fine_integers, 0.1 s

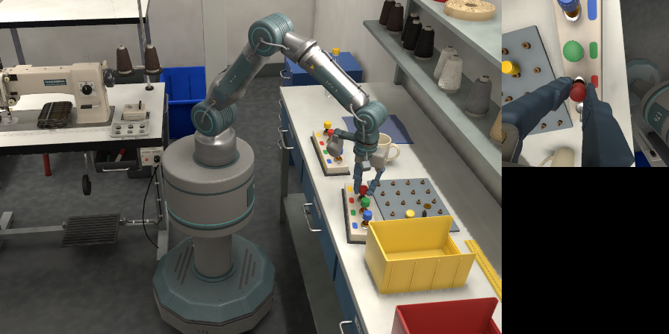R 530 -273 79, -1 -1 -100, -95 31 1, 23. Camera 357 -1580 1025, -10 82 -56, 99 12 0
52959,-27293,7941,18337,-25371,27,2345

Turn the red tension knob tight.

53321,-26754,7995,11241,-29280,23,1444
